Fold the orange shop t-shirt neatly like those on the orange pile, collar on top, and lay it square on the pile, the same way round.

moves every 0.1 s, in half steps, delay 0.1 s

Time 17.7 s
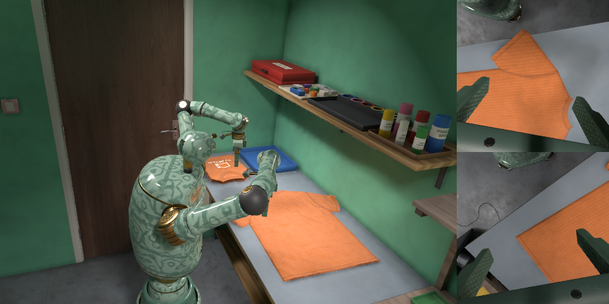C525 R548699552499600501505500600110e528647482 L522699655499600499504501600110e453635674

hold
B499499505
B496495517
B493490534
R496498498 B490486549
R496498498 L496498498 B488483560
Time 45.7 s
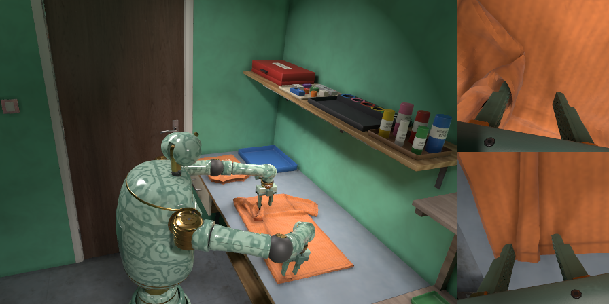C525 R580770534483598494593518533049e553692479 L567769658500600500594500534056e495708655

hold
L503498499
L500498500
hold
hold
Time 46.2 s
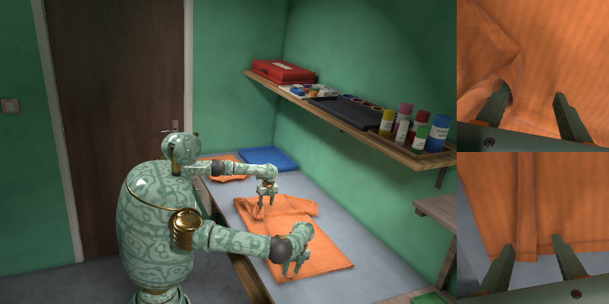C525 R582770534486599496593514534049e553692478 L568769659500600499594500534056e496708653

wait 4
L498498499
R494500499 L496498500 B502500500
R492500498 L492498498 B504500500
R490500497 L490500497 B505500500
R488498496 L488500496 B506500500
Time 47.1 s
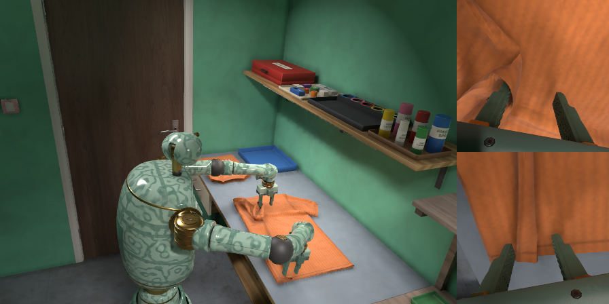C525 R581771534486599496593514534049e554692478 L568769659500600500594500534056e495708656

R485498494 L485498494 B507500500
R483498493 L483498493 B508500500
R481500492 L481500492 B509500500
R480498491 L480498491 B510500500
R478498491 L478498491 B512500500
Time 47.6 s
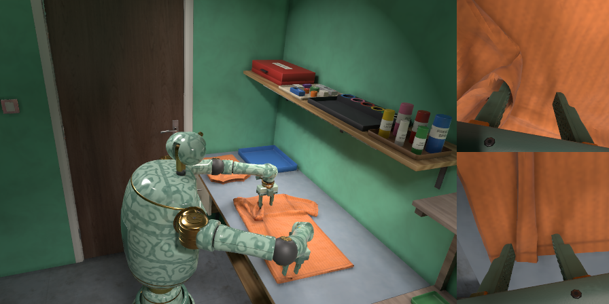C525 R581770534486599496593514534049e557691476 L568769658500600499594500534056e495710662

R476498490 L477498492 B513500500
R473500490 L475500491 B513500500
R472500489 L472500489 B514501500
R472498489 L469498490 B515501500
R471498491 L471500491 B515500500
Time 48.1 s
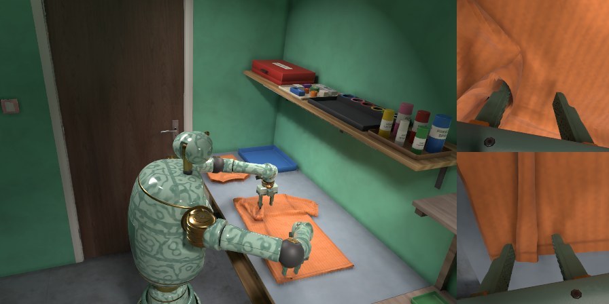C525 R581770534487599496593514534049e563691473 L568769659500600499594500534056e495711670

R470500489 L470500489 B516500500
R468500488 L469498486 B516500500
R466498487 L468498488 B517500500
R465498488 L467500489 B517500501
R468500488 L468500488 B517500501
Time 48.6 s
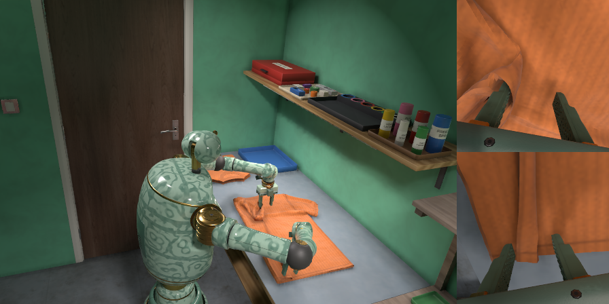C525 R581770534487599496593514534049e569691471 L568769659500600499594500534056e497711678

R468500488 L468500488500500500500 B517500500
R468498488 L468498488 B517500500
R467498489 L468498488 B516500500
R467498489 L470500489 B516500500
R468498488 L470498489 B516501500
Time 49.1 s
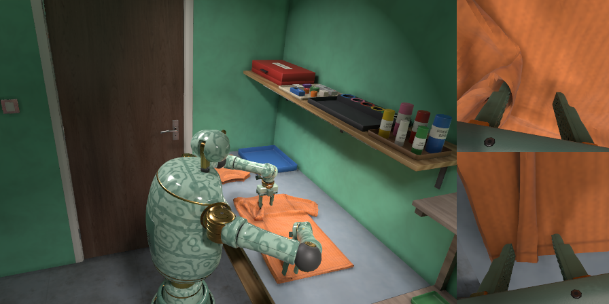C525 R581770534487599496593514534049e576691470 L568769658501600499594500534056e499711685

R472500489 L472500489 B515501500
R472500489e495494488 L472500489 B514500500
R472500489 L472498489502500501500 B514500500
R474498489 L475498491 B513500500
R477500492 L477500492 B512500500
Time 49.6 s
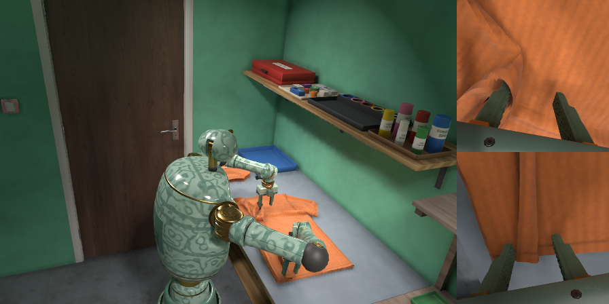C525 R581770534486599496593514534049e581690469 L568769658500600500594500534056e502710690

R477498492 L477500492 B511500500
R480498491 L480498491 B510500500
R481500492 L483498493 B510500500
R485500494 L485500494 B509500500
R487500495 L487500495 B507500500
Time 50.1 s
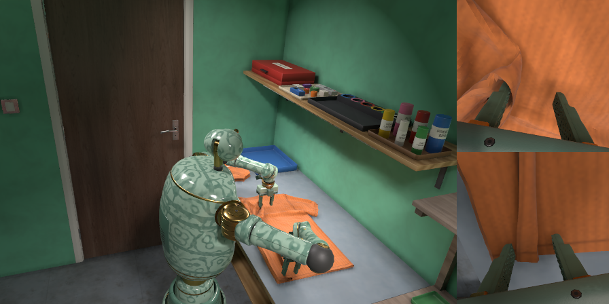C525 R581770534486599495593514534049e585691469 L568769659500600500594500534056e503710693

R488498496 L488500496 B505500500
R490498497 L490498497 B504500500
R494498499 L493498496 B503500500
R496500498
hold
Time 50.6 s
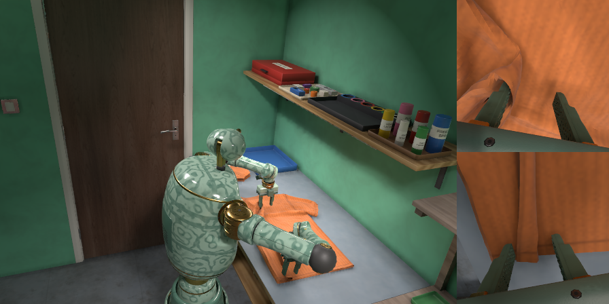C525 R581770534486599495593514534049e587691468 L568769658500600500594500534056e504710694

hold
hold
hold
R498502499502500496500 L502504501
R496504500503500495500 L506508501
R496506500502500492500 L511508501
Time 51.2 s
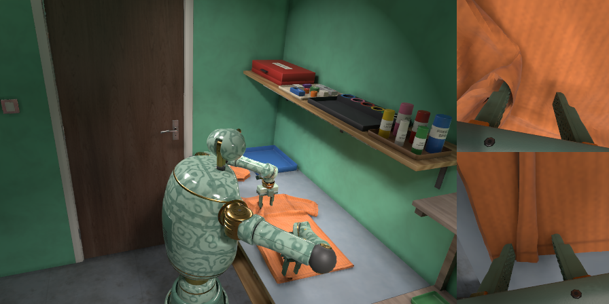C525 R581771534488599496593513534049e586691468 L568770658500600500594500534056e505710694

R496506500503500490500 L512508502
R498506499504500488500 L512506502
R498506499504500488500 L514502503
R502504501503500490500 L516500504
R504502502504500493500 L516500504
